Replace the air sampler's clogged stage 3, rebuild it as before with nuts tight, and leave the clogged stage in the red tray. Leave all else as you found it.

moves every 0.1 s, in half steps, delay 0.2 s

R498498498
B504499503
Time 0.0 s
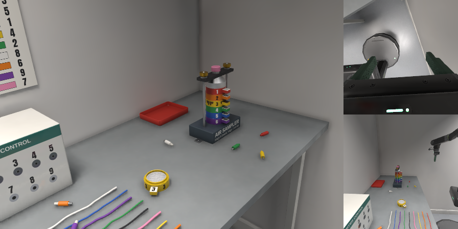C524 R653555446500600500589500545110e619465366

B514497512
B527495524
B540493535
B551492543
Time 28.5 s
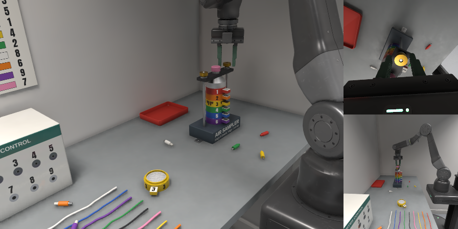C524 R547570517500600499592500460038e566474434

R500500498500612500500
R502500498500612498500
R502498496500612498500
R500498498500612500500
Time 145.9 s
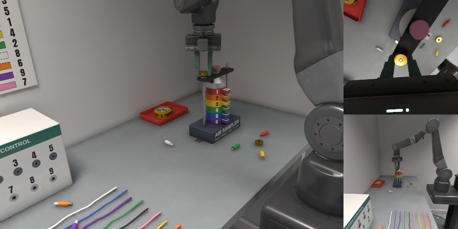C524 R524570492500600500593500462027e561469419

R500500500500612498500
R502500500500612498500
R502500500500612500500
R502500500500612500500
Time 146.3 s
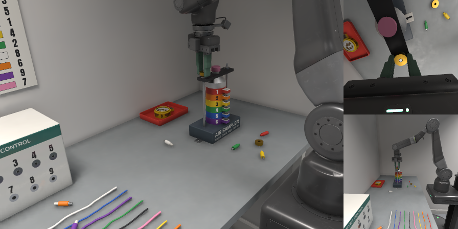C524 R524570492500600500534500406027e561469419

R502500500500612500500
R502500498500612500500
R502500498500586500500
R502500498500542500500
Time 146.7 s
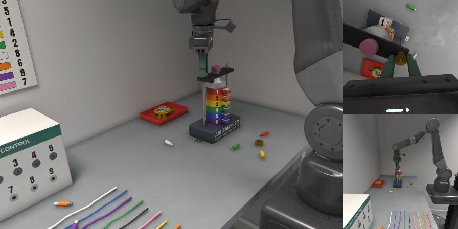C524 R524570492500600500453500412027e561469419

R502500498500512500500
hold
hold
R502500498500500500511
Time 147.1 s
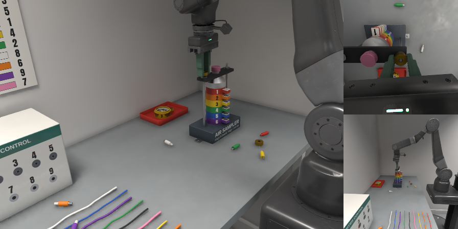C524 R524570492500600500437500422027e561469419

hold
hold
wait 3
R500498498500474500500
R500498498500430500500
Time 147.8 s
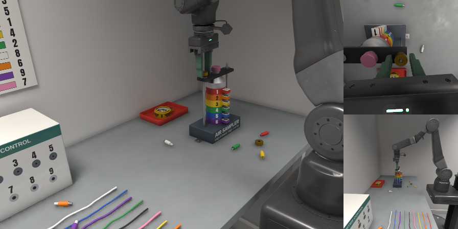C524 R524570492500600500437500422038e561469419

R500498498500400500500
R500498498500390500500
R500498498500388500500
R500500498500388500500
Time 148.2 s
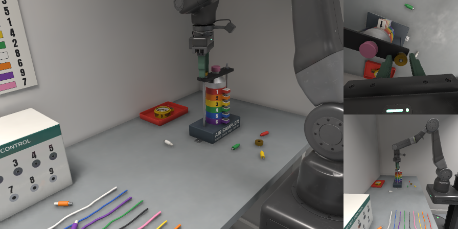C524 R524570492500600500487500401038e561469419

R500500498500388500500
R502498498500388500500
R502498498500388500500
R502498498500388500500
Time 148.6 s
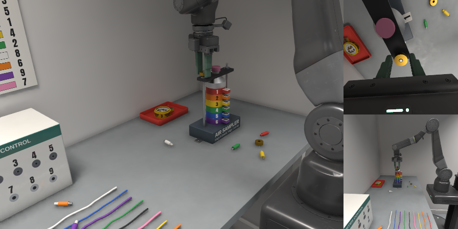C524 R524570492500600500565500424038e561469419

R500500498500388500500
R500498498500388500500
R500498498500388500500
R502498498500388500500
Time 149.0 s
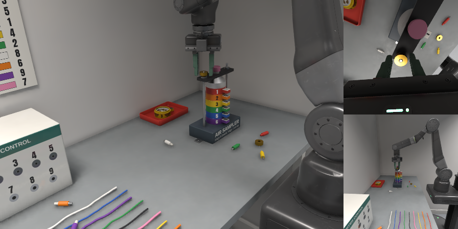C524 R524570492500600500600500497038e561469419

R502500498500388500500
R500500498500388500500
R500498498500388500500
R500498498500388500500
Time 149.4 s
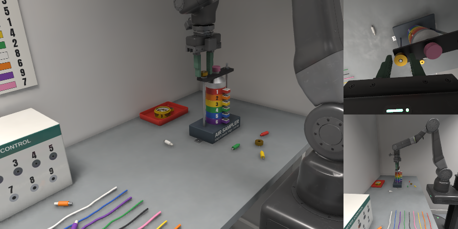C524 R524570492500600500569500572038e561469419

R502498498500390500500
R502500498500390500500
R500498498500388500500
R500498498500388500500
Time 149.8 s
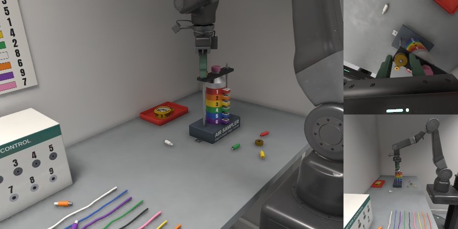C524 R524570492500600500494500600038e561469419

R500498498500388500500
R502500500500388500500
R502500500500388500500
R502498498500388500500
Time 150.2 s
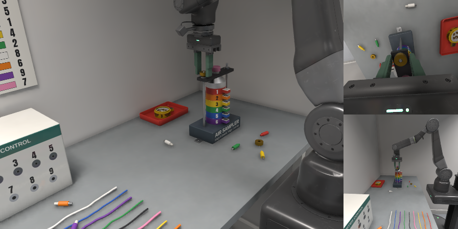C524 R524570492500600500422500562038e561469419

R500498496500388500500
R500498498500388502500
R500500498500414502500
R502500498500458500500
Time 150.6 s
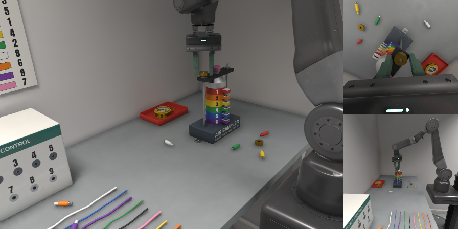C524 R524570492501600500401500484038e561469419

hold
R500498498
hold
R500498498502500500462
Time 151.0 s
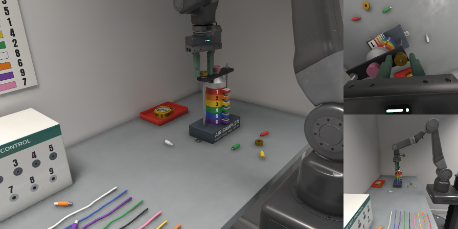C524 R524570492500600499410500456038e561469419

hold
hold
hold
hold
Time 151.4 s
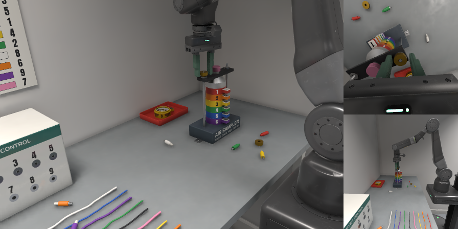C524 R524570492500600500410500456036e561469419

hold
R500498498500524502500
R500498498500570502500
R500498498500602500500
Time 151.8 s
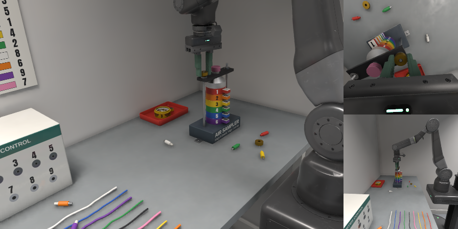C524 R524570492500600500407500462027e561469419

R500498498500610500500
R500498498500610500500
R500498498500612500500
R500498498500612500500
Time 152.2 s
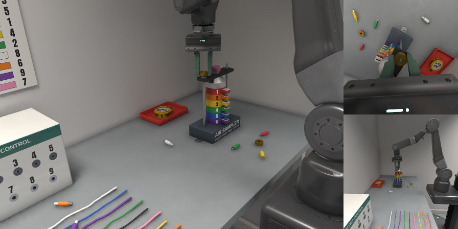C524 R524570492500600500408500539027e561469419

R500498498500612500500
R500498498500612500500
R500498498500612500500
R500498500500612500500
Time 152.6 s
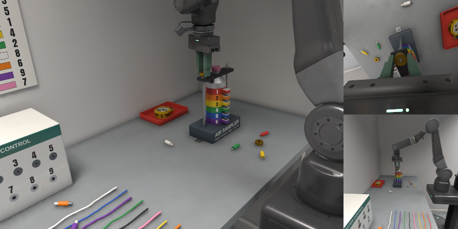C524 R524570492500600500467500594027e561469419

R500498500500612500500
R500498500500612500500
R500498500500612500500
R500498500500612500500
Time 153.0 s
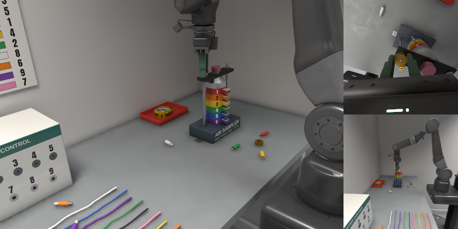C524 R524570492500600500547500588027e561469419

R500498500500612500500
R500498500500612500500
R500498500500612500500
R500498500500612500500
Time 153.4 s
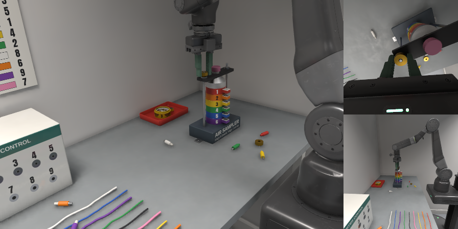C524 R524570492500600500597500524027e561469419

R500498500500612500500
R500498500500612500500
R500498500500612500500
R500498500500612498500
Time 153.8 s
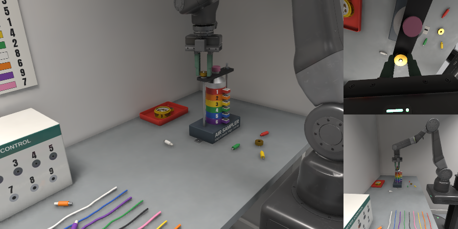C524 R524570492500600500583500444027e561469419

R502498500500612498500
R502498500500612500500
R502498500500612500500
R502498500500612500500
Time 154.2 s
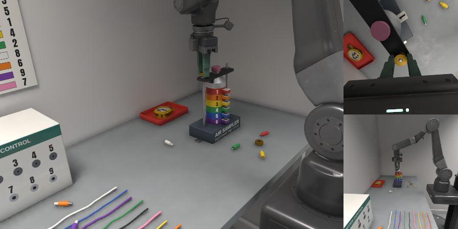C524 R524570492500600500514500401027e561469419

R502498500500612500500
R500498498500588500500
R500498498500542500500
R500498498500510500500
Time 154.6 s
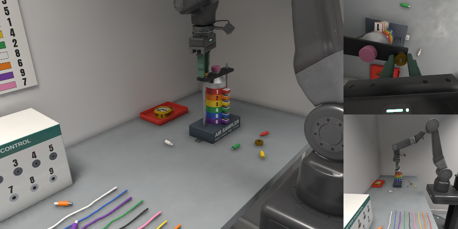C524 R524570492500600500441500419027e561469419

hold
hold
R502498498500500500511
hold
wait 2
